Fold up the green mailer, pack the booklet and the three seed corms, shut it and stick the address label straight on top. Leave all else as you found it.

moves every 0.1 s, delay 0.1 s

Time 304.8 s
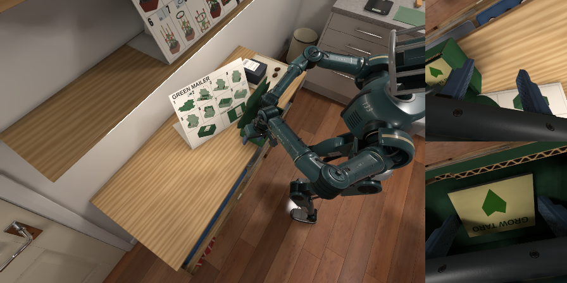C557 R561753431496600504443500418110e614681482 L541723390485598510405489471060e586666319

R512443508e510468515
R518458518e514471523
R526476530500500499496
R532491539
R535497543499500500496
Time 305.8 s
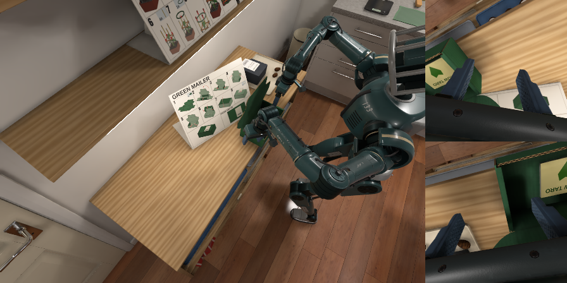C557 R587728461495600503444500417094e637665517 L541723390485598510405489471060e586666319

R506502550506485502496
R487504552510476504500
R471506555513467505496
R461507557515462506500e510506508
R458507558516460507496e509506507
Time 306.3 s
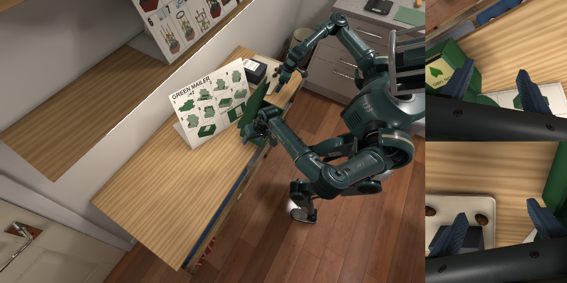C557 R587729486487598512473508404082e651668528 L541723390485598510405489471060e586666319

R465505548514467507500
R481503526508482504496
hold
R499500499501499501496
R500500499500500500500
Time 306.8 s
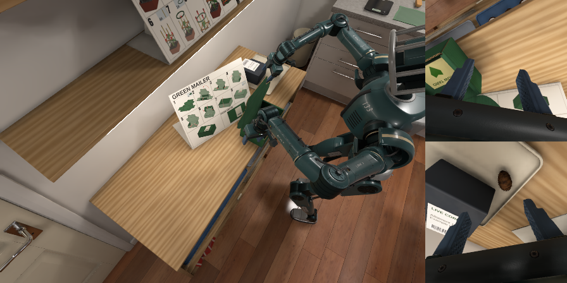C557 R573731505472594519516524404074e654670530 L541723390485598510405489471060e586665319

R500500500500500500496
hold
R500500500500500500496
R500500500
R500500500500500500496
